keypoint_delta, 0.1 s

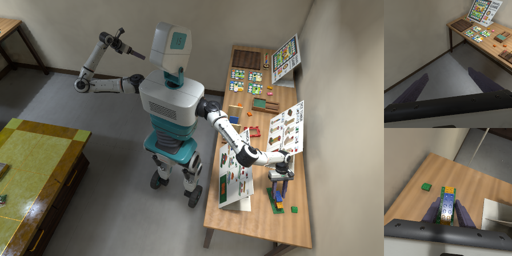R 512 1320 508, 4 85 -53, -100 -1 -8, 46. L -367 940 1343, 47 73 50, 74 -1 -67, 128. Base. Camera 1391, 0 80 61, 100 0 0

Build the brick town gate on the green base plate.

R499494500502500501502502501 L500500500
